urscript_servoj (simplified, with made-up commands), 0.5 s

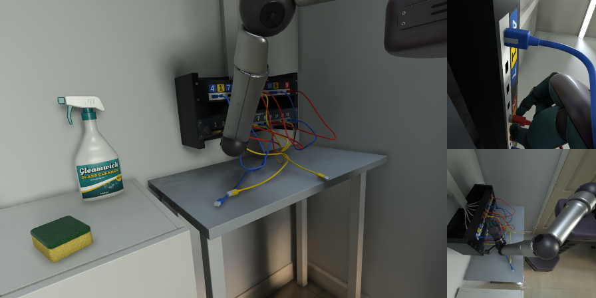R joints -48 103 -37 63 105 -102 -23, 617 48 1044, 56 -82 11, -7 8 99, 4, tips 14 33 123, 16 61 125, 7 45 64, -10 42 57, -22 41 52. Torso joints 851. Base. Camera -40 586 1031, 82 -53 -20, -56 -83 -8
servoj([-0.8350, 1.7959, -0.6493, 1.1074, 1.8373, -1.7810, -0.4024])
rq_move(243)
set_thumb([0.014, 0.033, 0.123])
set_index([0.016, 0.061, 0.125])
set_middle([0.007, 0.045, 0.064])
set_ring([-0.010, 0.042, 0.057])
set_little([-0.022, 0.041, 0.052])
set_torso([0.851])
set_base([0.000, 0.000, 0.0000])

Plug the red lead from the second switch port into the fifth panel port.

servoj([-0.8958, 1.7484, -0.6210, 1.2587, 1.8167, -1.7188, -0.3082])
rq_move(238)
set_thumb([0.015, 0.030, 0.124])
set_middle([0.006, 0.043, 0.070])
set_ring([-0.010, 0.041, 0.064])
set_little([-0.022, 0.040, 0.058])
